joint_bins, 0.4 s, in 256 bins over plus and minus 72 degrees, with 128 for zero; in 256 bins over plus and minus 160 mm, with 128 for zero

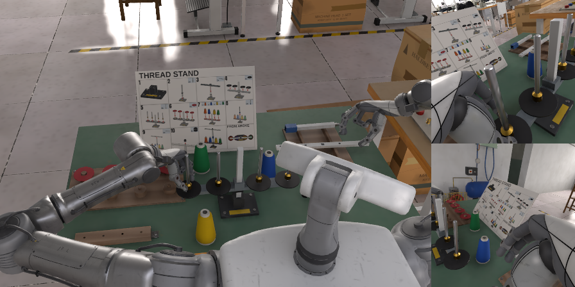R joints 72 95 -64 116 133 -43 -2, 562 -294 243, -17 45 -88, 82 56 14, 44, tips 14 21 134, 26 81 135, 7 81 136, -11 43 71. L joints 44 73 -43 129 78 -52 43, 554 188 129, -18 -35 -92, -87 48 -1, 16, tips 15 -28 134, 17 -73 136, 7 -49 71, -11 -45 65. Torso joints 561. Base. Camera -358 210 1028, 76 -9 -64, -12 -99 -1

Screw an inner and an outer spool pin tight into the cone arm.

128 128 128 128 128 128 128 110 128 128 128 128 128 128 128 128 128 128 128 128 134 132 131 129 131 122 132 39 128 128 128 128 128 128 128 128 132 128 130 132 128 128 128 128
